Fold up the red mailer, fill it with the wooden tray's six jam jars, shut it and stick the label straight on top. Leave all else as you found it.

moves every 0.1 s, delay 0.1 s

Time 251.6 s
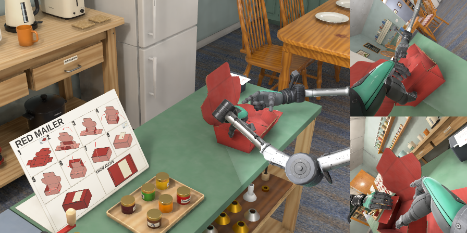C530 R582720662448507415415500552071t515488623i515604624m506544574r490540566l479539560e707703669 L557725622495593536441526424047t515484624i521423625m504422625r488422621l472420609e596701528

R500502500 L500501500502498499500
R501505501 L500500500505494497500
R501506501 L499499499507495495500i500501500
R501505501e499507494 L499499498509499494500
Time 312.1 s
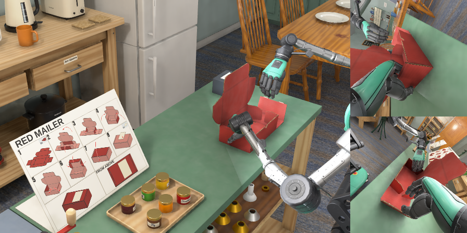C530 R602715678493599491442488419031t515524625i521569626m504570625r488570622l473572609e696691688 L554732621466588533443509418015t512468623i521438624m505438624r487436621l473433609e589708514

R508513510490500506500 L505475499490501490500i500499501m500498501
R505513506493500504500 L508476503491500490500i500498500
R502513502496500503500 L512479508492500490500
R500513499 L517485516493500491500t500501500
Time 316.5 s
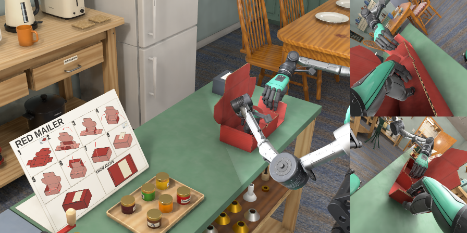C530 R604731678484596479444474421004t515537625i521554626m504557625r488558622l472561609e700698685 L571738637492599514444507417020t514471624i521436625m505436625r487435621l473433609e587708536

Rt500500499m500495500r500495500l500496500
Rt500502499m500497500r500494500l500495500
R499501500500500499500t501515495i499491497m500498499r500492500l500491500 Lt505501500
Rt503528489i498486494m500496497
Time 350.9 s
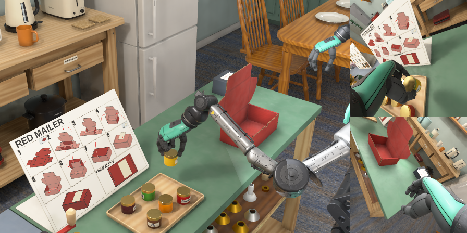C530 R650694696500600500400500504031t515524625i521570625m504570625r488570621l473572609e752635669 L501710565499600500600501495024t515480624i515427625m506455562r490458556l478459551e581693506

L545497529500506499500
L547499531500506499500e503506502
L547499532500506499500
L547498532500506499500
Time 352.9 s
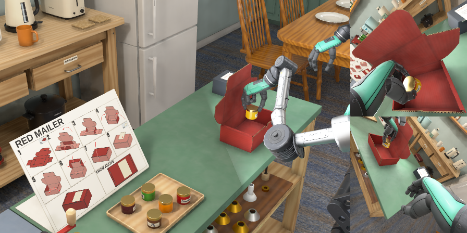C530 R650693696500600500400500504031t515524625i521570625m504570625r488570621l473572609e752635669 L575713646500600499596500471024t515480624i515427625m506455562r490458556l478459551e585694559

L509516526e502487517
L505511514e503496509
L502504504
hold
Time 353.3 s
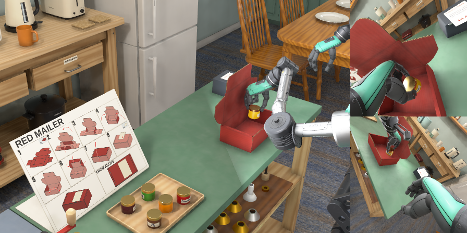C530 R650693696500600500400500504031t515524625i521570625m504570625r488570621l473572609e752635669 L578718654500600500596500471024t515480624i515427625m506455562r490458556l478459551e586690564

L499500499
L499501500
L499510501500501500500
L498520502
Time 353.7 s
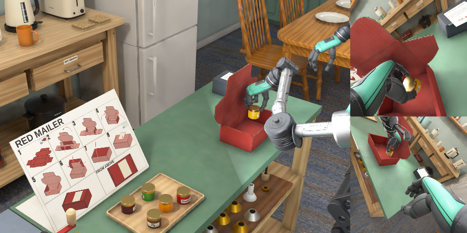C530 R650694696500600500400500504031t515524625i521570625m504570625r488570621l473572609e752635669 L577720654500600500596500471024t515480624i515427625m506455562r490458556l478459551e586691564

L498524502500501500500
L498521502
L499516501
L500512501
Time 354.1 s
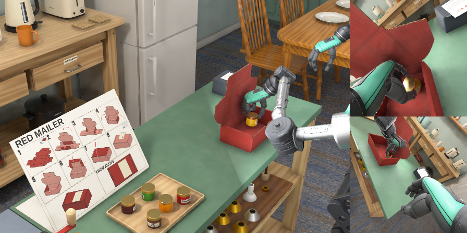C530 R650694696500600500400500504031t515524625i521570625m504570625r488570621l473572609e752635669 L576729655500600500595500470024t515480624i515427625m506455562r490458556l478459551e587694563

L500509500
L500507500
hold
hold
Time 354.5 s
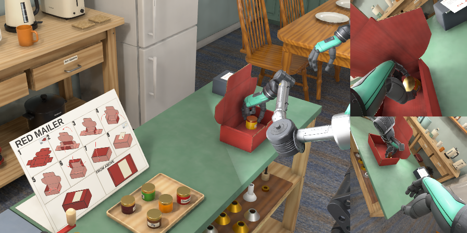C530 R651693696500600500400500504031t515524625i521570625m504570625r488570621l473572609e752635669 L576731655500600500595500470024t515480624i515427625m506455562r490458556l478459551e588695563

hold
L500500500500500500500
hold
hold
hold
L500499500
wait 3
Li502516497r500499499
L500500500t501492499i501508499r500499500
Lt500501500i499500500r500501500
Li500499500r500501500
Lt500501500i500498500
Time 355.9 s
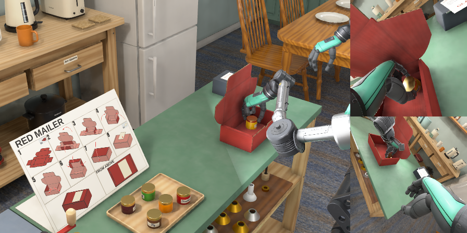C530 R650694696500600500400500504031t515524625i521570625m504570625r488570621l473572609e752635669 L576731655500600500595500470027t515482624i515425625m506455562r490459556l478459551e588695563

Lt500502500i500498500
Lt500503500i500497500
Lt500504500i500496500
hold
Lt500501500
hold
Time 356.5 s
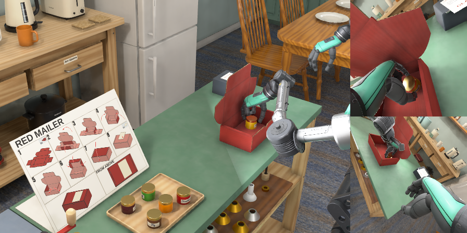C530 R650694696500600500400500504031t515524625i521570625m504570625r488570621l473572609e752635669 L576731655500600500595500470032t515486624i515421625m506455562r490459556l478459551e588695563

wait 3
L500484500t500503500i500496500m500501503r500501502l500501501
L500469499t500507500i500491499m500501507r500501504l501503503
L498464495500501500500t500506500m500501508l501502505
L494468488i500493500m500500506r500500506
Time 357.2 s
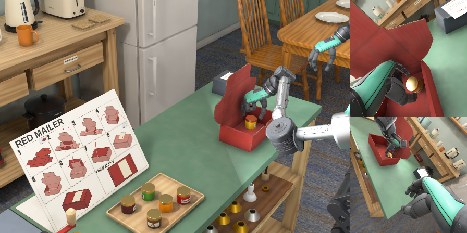C530 R650694696500600500400500504031t515524625i521570625m504570625r488570621l473572609e752635669 L576723655500600500595500470039t515490624i515415625m506456567r490460559l479461553e586692563

L488475478499502500500m500500505l500500503e484489482
L483482468499503500500r500500504e477486469
L478488458500503500500i500503500l500500502e477490458
L476492453500503499500i500504500m500500501r500500502e481496451
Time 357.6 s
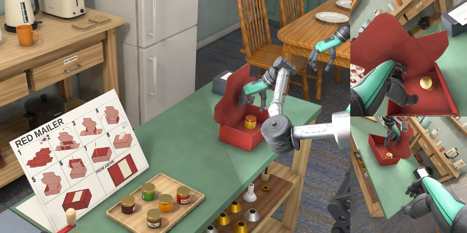C530 R650694696500600500400500504031t515524625i521570625m504570625r488570621l473572609e752635669 L570713641499600500594501466043t515492624i515411625m506457574r490460565l478461557e578688551

L475494451499504499500l501500502
L475494451499504500500
L475493451500504500500l500500501
L475494451499504499500
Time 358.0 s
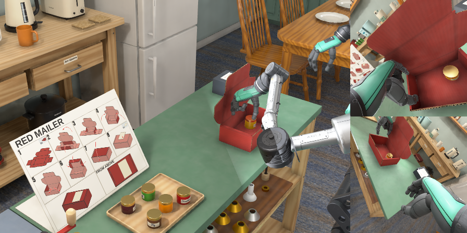C530 R650694696500600500400500504031t515524625i521570625m504570625r488570621l473572609e752635669 L561711623499600500592501462042t515492624i515414625m506457574r490460566l479461559e575687528

L474494452
L473495453500500500500e504488450
L473497455500496500500e507488455
L472499456500493500500e510494462
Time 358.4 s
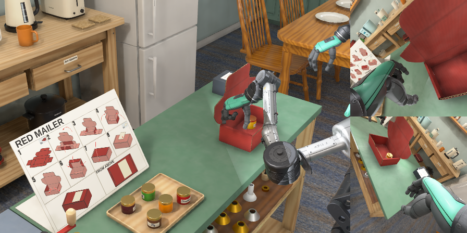C530 R650694696500600500400500504031t515524625i521570625m504570625r488570621l473572609e752635669 L550708602499600500592501460042t515492624i515414625m506457574r490460566l478461560e577683507

L471501458500490500500e510494468
L470503459499488500500e509491471
L469502459499488500500
L470502459500488500500
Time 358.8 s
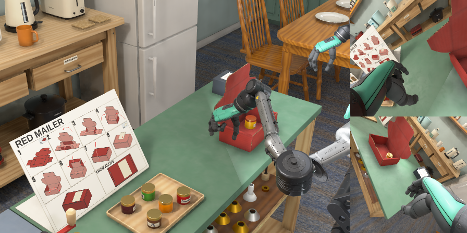C530 R650693696500600500400500504031t515524625i521570625m504570625r488570621l473572609e752635669 L536709581500600500597500476042t515492624i515414625m506457574r490460566l478461560e581680494

L470502459500488500500
L470502459500487500500
L470502459500487500500
L470502459500488500500
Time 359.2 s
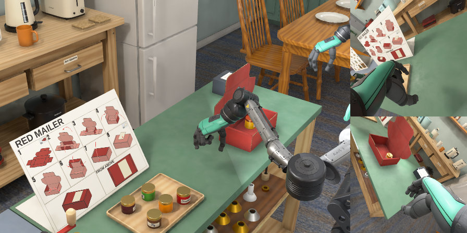C530 R650693696500600500400500504031t515524625i521570625m504570625r488570621l473572609e752635669 L525710566500600500600500492042t515492624i515414625m506457574r490460566l478461560e586675485

L471504461499489500500
L474506464499491501500
L478508469500494501500
L482511473500496500500
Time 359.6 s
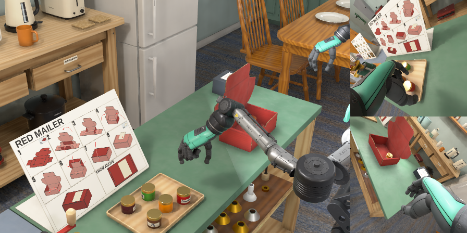C530 R650694696500600500400500504031t515524625i521570625m504570625r488570621l473572609e752635669 L514712549500600500600500507042t515492624i515414625m506457574r490460566l478461560e589672481

L485514477500498500500
L488515481
L493509489
L498503496
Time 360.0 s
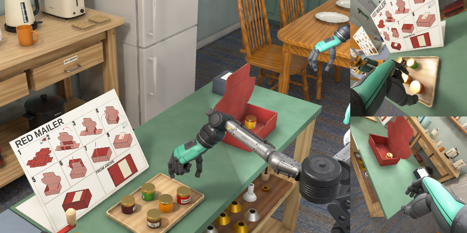C530 R650693696500600500400500504031t515524625i521570625m504570625r488570621l473572609e752635669 L508718540500600500600500509042t515492624i515414625m506457574r490460566l478461560e590671479

hold
hold
L500509499t500498500i500503500
L500518499i500504500
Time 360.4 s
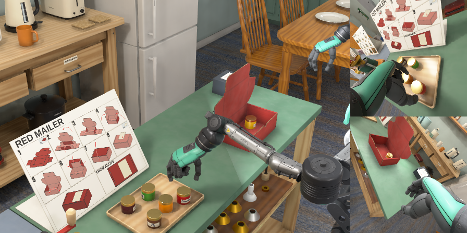C530 R650693696500600500400500504031t515524625i521570625m504570625r488570621l473572609e752635669 L507718540500600500600500509042t515492624i515414625m506457574r490460566l478461560e591671478

L500521499t501492500i501509500m500500498r500500498l501499499
L500520499t500501500i500501500m500499500r500500501l501500500
L500519499t500499500m500500501r500500501
L500517499t500501500m500500501r500500501
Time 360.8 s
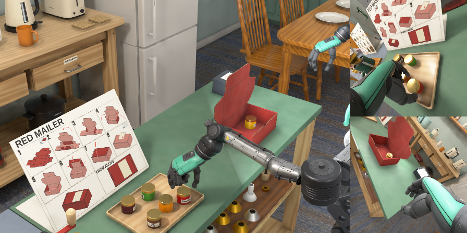C530 R650694696500600500400500504031t515524625i521570625m504570625r488570621l473572609e752635669 L507728539500600500600500509037t515489624i515419625m506456574r490460566l479461559e591673479

L500510500
hold
hold
hold
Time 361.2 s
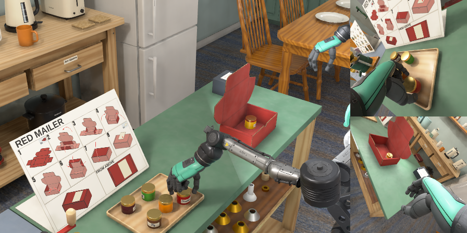C530 R650693696500600500400500504031t515524625i521570625m504570625r488570621l473572609e752635669 L507731539500600500600500509036t515488624i515418625m506456574r490460566l479461560e591674479

Lt500494500i500506500
Lt500489500i500511500
Lt500488500i500512500
Lt500497500i500503500r500500499
Lt500492498i501508498m500500497r500500497l500499498
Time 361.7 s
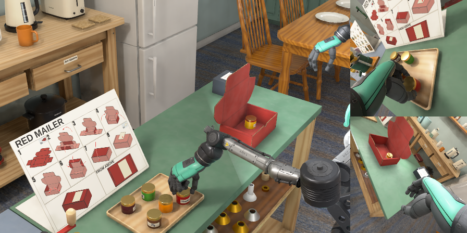C530 R650694696500600500400500504031t515524625i521570625m504570625r488570621l473572609e752635669 L507731539500600500600500509025t515481625i515426626m506456574r490460566l479461559e591674479

Lt501485497i502515497l500500497
Lt501484497i502516497m500500497r500500497
Lt501482496i502517496m500500497r500500497l501500497
Lm500500497r500500497
Lm500500497r500500497l501499498
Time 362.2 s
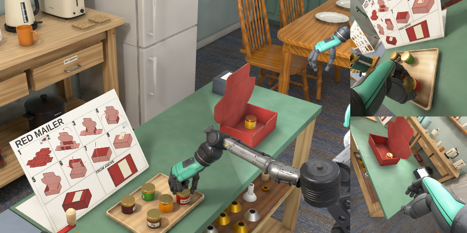C530 R650693696500600500400500504031t515524625i521570625m504570625r488570621l473572609e752635669 L507731539500600500600500509023t515480624i516427625m506456570r490460562l479461556e591674479

Lm500500497r500500497l500500498
hold
L500493500m500500497r500499497l500500498
L501481501
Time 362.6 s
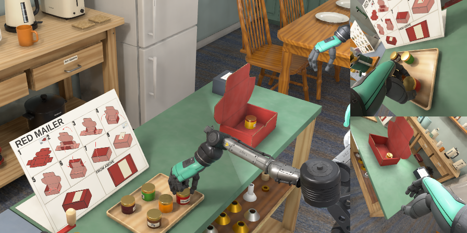C530 R650694696500600500400500504031t515524625i521570625m504570625r488570621l473572609e752635669 L507731539500600500600500509023t515480624i516427625m506456566r490460559l479461553e591674479

L502471502
L503467504m500499498r499499499l500499499
L505468508e498491500
L509471512500501500500e497494502
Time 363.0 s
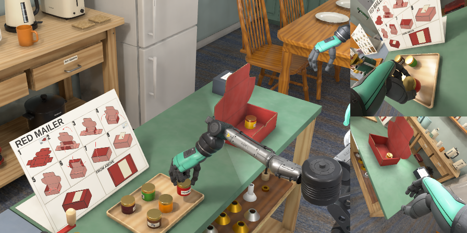C530 R650693696500600500400500504031t515524625i521570625m504570625r488570621l473572609e752635669 L509718541500600500600500509023t515480624i516427625m506455563r490459557l479460552e590670479

L514476520500503500500t502482496r500498499l500499499
L521484529500505500500
L526490537500506500500
L531495542500508499500
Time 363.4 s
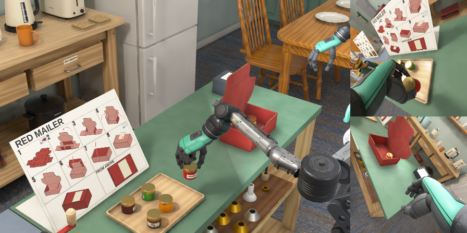C530 R650693696500600500400500504031t515524625i521570625m504570625r488570621l473572609e752635669 L515710550499600500600501504022t515479624i516428625m506455563r490457556l478459551e588672481

L533497545500509499500
L533498546500509500500
L533498546500509500500e487513525
L533498546500509500500e487512528
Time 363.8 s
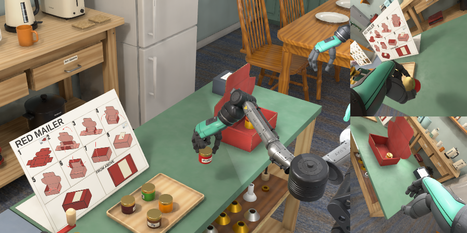C530 R650694696500600500400500504031t515524625i521570625m504570625r488570621l473572609e752635669 L530709572500600500599500490022t516479624i516428625m506455563r490457556l478459551e583678490

L533497546500509500500e487513531
L533498546500509499500
L532498545500508499500
L531498545500507500500
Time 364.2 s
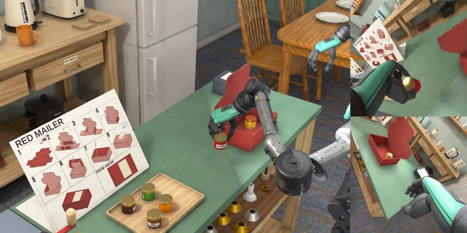C530 R650694696500600500400500504031t515524625i521570625m504570625r488570621l473572609e752635669 L542709590500600500598500479022t516479624i516428625m506455563r490457556l478459551e578684505

L530500545500506500500
L527502544501504500500
L525503543501503500500e497505542
L524504543e499503543
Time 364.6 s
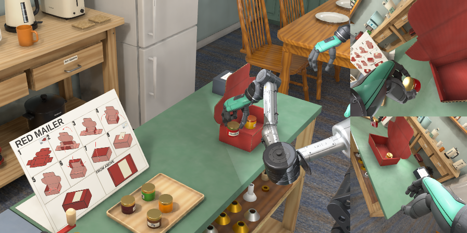C530 R650693696500600500400500504031t515524625i521570625m504570625r488570621l473572609e752635669 L554709609500600500596500471022t516479624i516428625m506455563r490457556l478459551e575688523

L523504543e502503545
L523504543e505503544
L522506541500501500500e507502542
L520508539e509501538
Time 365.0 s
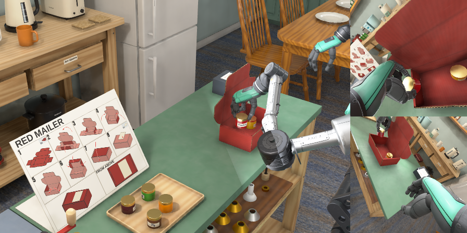C530 R650694696500600500400500504031t515524625i521570625m504570625r488570621l473572609e752635669 L564711628500600500595500470022t516479624i516428625m506455563r490457556l478459551e576689542

L516512535
L511516530
L507515520
L503508508
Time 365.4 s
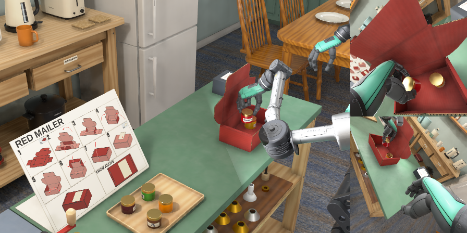C530 R650694696500600500400500504031t515524625i521570625m504570625r488570621l473572609e752635669 L569717643500600499595499470022t516479624i516428625m506455563r490457556l478459551e580690553

hold
hold
hold
L500499500
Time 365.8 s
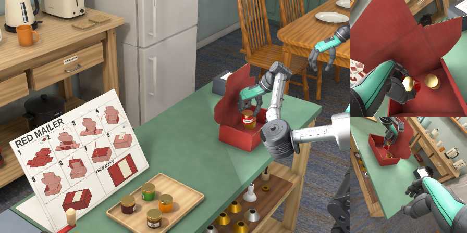C530 R650693696500600500400500504031t515524625i521570625m504570625r488570621l473572609e752635669 L570718643500600500595500469022t516479624i516428625m506455563r490457556l478459551e581690553

L500501501
L498510502
L496520503
L496523504500499500500
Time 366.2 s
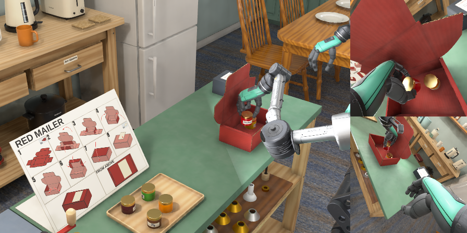C530 R650694696500600500400500504031t515524625i521570625m504570625r488570621l473572609e752635669 L569723644500600499595500469022t516479624i516428625m506455563r490457556l478459551e581692553

L497521504
L498517502
L499512501
L499508500
